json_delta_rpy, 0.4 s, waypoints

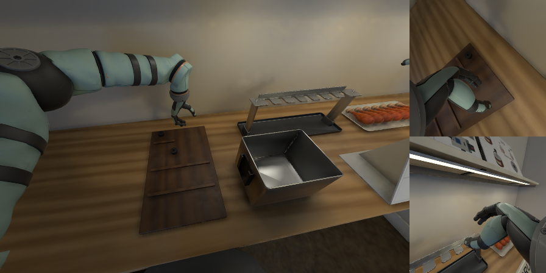R 510 -485 1241, 71 31 -63, 60 -73 33, 42, tips 12 13 104, 20 67 105, 5 67 105. L 599 64 979, 20 -53 -82, 22 -79 57, 42, tips 13 -12 104, 20 -66 105, 5 -67 105. Base. Head 0 38. Camera 160 -2 1341, 68 0 -73, 0 -100 0

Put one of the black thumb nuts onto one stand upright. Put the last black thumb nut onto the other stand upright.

{"right": {"position": {"x": -0.2, "y": 0.2, "z": 0.6}, "rotation": {"roll": 0.1, "pitch": 0.0, "yaw": 0.0}, "thumb": {"thumb_x": 0.1, "thumb_y": -0.4, "thumb_z": 0.0}, "index": {"index_x": 0.0, "index_y": 0.2, "index_z": 0.0}, "middle": {"middle_x": 0.0, "middle_y": 0.2, "middle_z": 0.0}}, "left": {"position": {"x": -7.6, "y": 107.7, "z": 7.0}, "rotation": {"roll": 27.7, "pitch": 8.7, "yaw": -5.4}, "thumb": {"thumb_x": 0.1, "thumb_y": 0.1, "thumb_z": 0.0}, "index": {"index_x": 0.0, "index_y": -0.1, "index_z": 0.0}, "middle": {"middle_x": 0.0, "middle_y": -0.1, "middle_z": 0.0}}, "base": {"forward": 0.0, "left": 0.1, "turn_left": 0.0}}
